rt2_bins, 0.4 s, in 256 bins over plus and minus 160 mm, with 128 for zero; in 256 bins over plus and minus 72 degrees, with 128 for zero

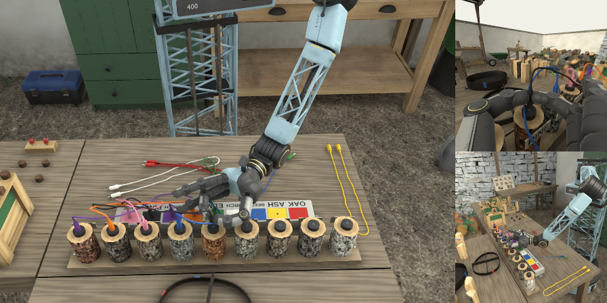R 830 -173 961, 60 -80 -7, -80 -60 0, 4, tips 0 -16 158, 30 103 173, 0 11 161, -30 98 175. Camera 1418 -291 1751, -70 19 -69, 28 96 -1

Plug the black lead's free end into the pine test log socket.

0 127 130 122 124 126 128 255 128 130 127 128 123 130 128 123 124 128 128 128
